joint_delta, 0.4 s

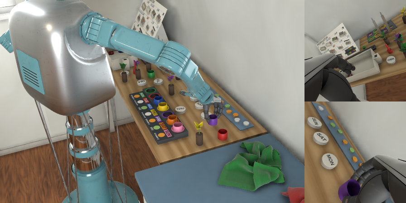R joints 61 81 -107 97 15 -17 79, 383 -473 63, 0 0 -100, 100 -2 0, 36, tips 15 22 124, 21 72 125, 4 73 125. L joints -23 47 39 144 55 -88 19, 311 387 276, 0 0 -100, -100 0 0, 96, tips 15 12 123, 21 -106 124, 4 -106 125. Torso joints 414. Base. Camera -688 -1311 983, 56 64 -52, 72 -69 -8

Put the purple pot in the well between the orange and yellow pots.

R537559508712524370435485t500510498i500493499m500496499 B500500500
